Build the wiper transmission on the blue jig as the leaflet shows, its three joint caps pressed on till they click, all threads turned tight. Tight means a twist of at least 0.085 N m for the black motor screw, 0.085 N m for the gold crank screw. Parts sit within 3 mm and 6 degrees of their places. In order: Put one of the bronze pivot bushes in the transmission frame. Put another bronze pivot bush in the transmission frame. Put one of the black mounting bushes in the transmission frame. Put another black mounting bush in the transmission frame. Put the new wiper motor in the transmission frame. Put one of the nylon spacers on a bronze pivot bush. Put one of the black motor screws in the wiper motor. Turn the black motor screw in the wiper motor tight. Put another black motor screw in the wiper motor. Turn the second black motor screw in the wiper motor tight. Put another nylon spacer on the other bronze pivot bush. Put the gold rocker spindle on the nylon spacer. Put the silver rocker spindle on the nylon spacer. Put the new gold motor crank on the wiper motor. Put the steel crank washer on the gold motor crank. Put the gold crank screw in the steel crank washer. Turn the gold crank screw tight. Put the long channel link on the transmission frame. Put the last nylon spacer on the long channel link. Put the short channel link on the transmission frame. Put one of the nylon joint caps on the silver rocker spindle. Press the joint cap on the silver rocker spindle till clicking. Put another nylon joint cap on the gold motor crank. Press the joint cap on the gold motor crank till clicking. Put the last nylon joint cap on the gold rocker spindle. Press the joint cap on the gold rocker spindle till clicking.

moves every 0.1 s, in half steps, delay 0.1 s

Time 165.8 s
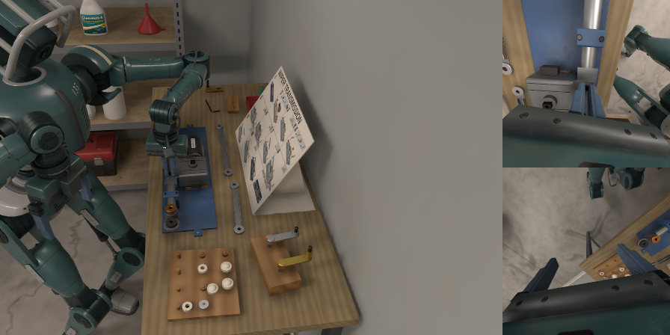C540 R410668408500600500537500593110e355642366 L448713495500600500400500500008e462661568

hold
hold
hold
L500500500498492499500
L500500500498454499500
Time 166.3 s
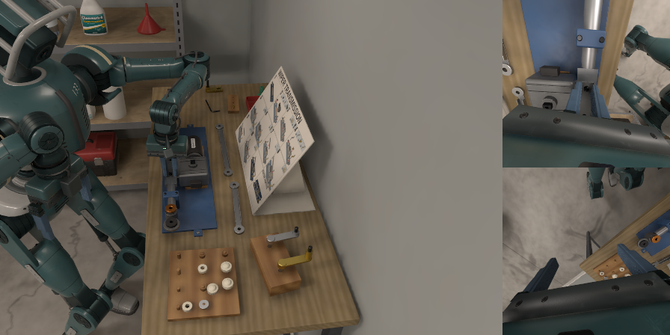C540 R410668408500600500537500593110e355642366 L448714494500600500400500500018e462661568

L499500502500414500500
L499500502499394502500e498496499
L500500500499392502500
L502500501500390500500
L500500500500390500500
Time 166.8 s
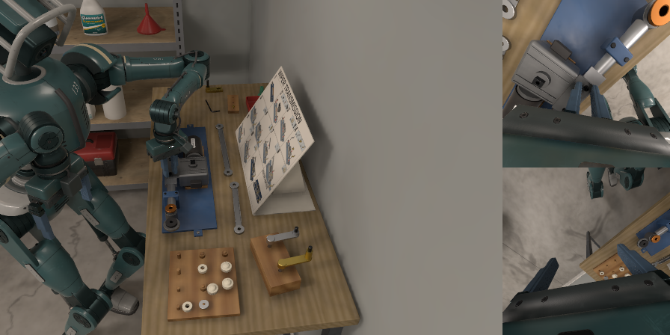C540 R410668408500600500537500593110e355642366 L448714494500600499420499440018e462661569

L500500500500392500500
L500500500500392500500e500496496
L500500500500390500500
L500498500500392500500
L500498500500392500500
